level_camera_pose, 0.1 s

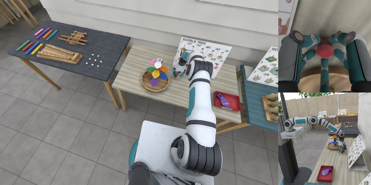R 365 897 692, 0 100 0, -68 0 -73, 42, tips 0 -29 146, 27 -9 147, 17 23 147, -17 24 147, -28 -9 147. Camera 1649, 0 88 48, 100 0 0
R591724423500600500432500427042t500500500i500500500m500500500r500500500l500500500

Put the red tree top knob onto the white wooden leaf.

R591724423500600500432500427020t500503499i495502498m497496498r503496498l505502498
